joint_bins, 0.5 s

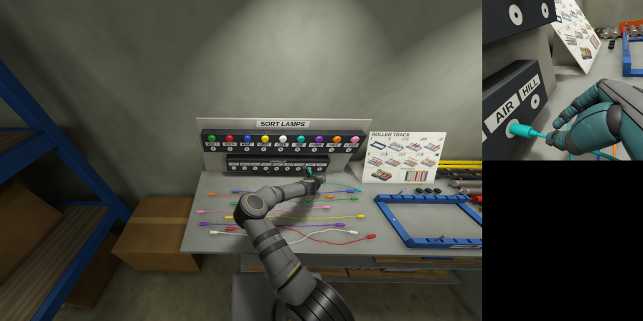R joints -37 83 -73 102 143 21 2, 610 -225 109, 81 0 -59, 0 -100 0, 0, tips 12 32 105, 13 51 106, 5 37 61. Torso joints 577. Base. Head 0 42. Camera 24 159 737, 75 0 -66, 0 -100 0

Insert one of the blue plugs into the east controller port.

104 149 114 169 169 212 86 53 129 122 128 128 132 128 128 128 128 128 128 128 128 128 128
